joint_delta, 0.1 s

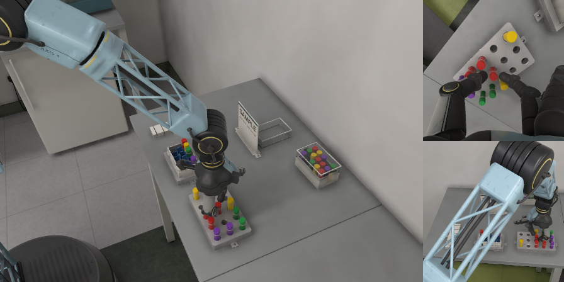R joints 48 49 15 92 -13 39 -66, 650 -437 68, 5 3 -100, 79 61 5, 24, tips 0 -25 176, 30 124 158, 0 22 179, -30 123 159. Torso joints 583. Base. Camera 349 -1009 910, 34 65 -68, 86 -50 -5

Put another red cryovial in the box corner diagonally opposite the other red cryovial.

R500500500501500499500494t500504500i500501499m500495500r500503497
